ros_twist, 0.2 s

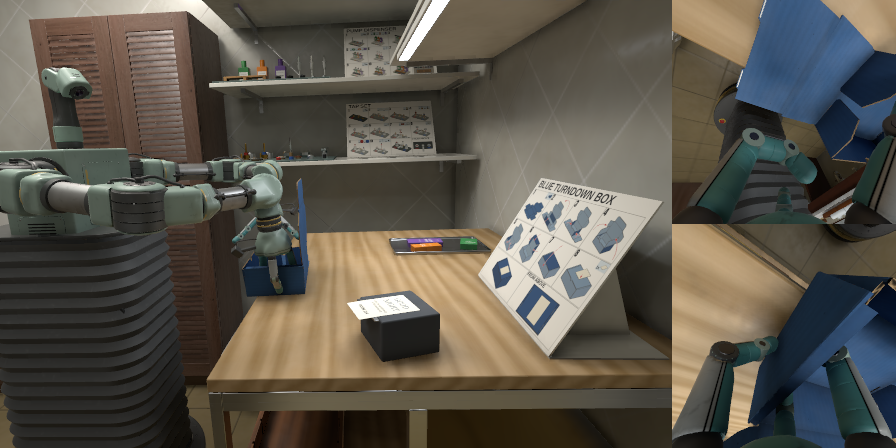R 591 -115 876, 8 5 -99, -4 100 5, 4, tips 0 -16 144, 5 5 140, -6 5 140. L 504 189 905, 1 -28 -96, 88 -45 14, 142, tips 0 117 123, -18 10 95, -98 -56 127. Base. Camera 780 -1042 1218, -5 98 -20, 100 4 -4

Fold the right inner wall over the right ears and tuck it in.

right_twist: {linear: {x: -0.039, y: -0.004, z: 0.000}, angular: {x: -0.01, y: 0.00, z: -0.18}}
right_gripper: {position: 0.001}
right_thumb: {thumb_x: 0.000, thumb_y: 0.006, thumb_z: 0.001}
right_index: {index_x: 0.000, index_y: 0.000, index_z: 0.000}
right_middle: {middle_x: 0.000, middle_y: 0.000, middle_z: 0.000}
left_twist: {linear: {x: -0.086, y: -0.071, z: 0.163}, angular: {x: 0.54, y: 0.07, z: 0.49}}
left_gripper: {position: 0.142}
left_thumb: {thumb_x: 0.000, thumb_y: 0.000, thumb_z: 0.000}
left_index: {index_x: 0.000, index_y: 0.000, index_z: 0.000}
left_middle: {middle_x: -0.003, middle_y: -0.002, middle_z: -0.007}
cmd_vel: {linear: {x: 0.000, y: 0.000}, angular: {z: 0.00}}
